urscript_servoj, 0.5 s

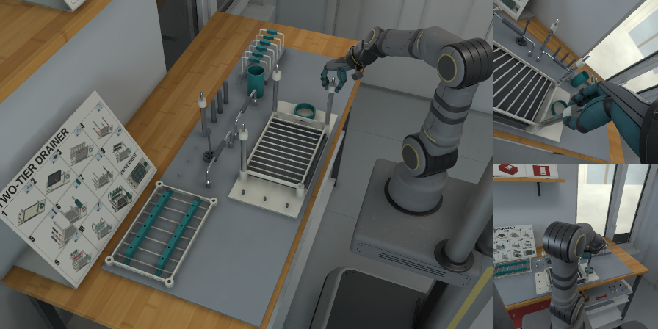R joints 48 -9 1 130 36 32 -57, 349 -223 199, -1 1 -100, 96 -29 -1, 16, tips 13 26 104, 21 54 105, 5 55 105. Torso joints 575. Base. Camera 156 947 1141, 25 -63 -74, -93 -37 0
servoj([0.8431, -0.1513, 0.0087, 2.2665, 0.6223, 0.5543, -0.9942])
rq_move(204)
set_thumb([0.013, 0.026, 0.104])
set_index([0.021, 0.054, 0.105])
set_middle([0.005, 0.055, 0.105])
set_torso([0.575])
set_base([0.000, 0.000, 0.0000])

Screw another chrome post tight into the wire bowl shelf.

servoj([1.5322, -0.3194, 0.9269, 2.2976, -0.2057, 0.5013, 0.7693])
rq_move(250)
set_thumb([0.015, 0.042, 0.098])
set_index([0.018, 0.044, 0.102])
set_middle([0.005, 0.044, 0.101])
set_base([0.000, 0.000, -0.0001])
